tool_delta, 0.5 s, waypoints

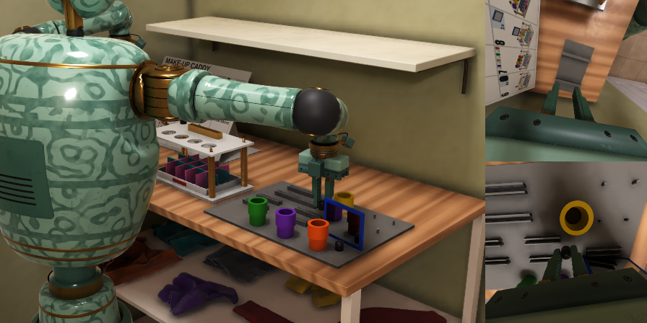R 184 622 1492, 1 100 0, 81 -1 -58, 19. L -377 458 2059, 0 100 -1, -73 -1 -68, 27. Base. Camera 685, 0 33 94, 100 1 0

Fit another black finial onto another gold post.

R490317421501499501481 L500500500 B500500500
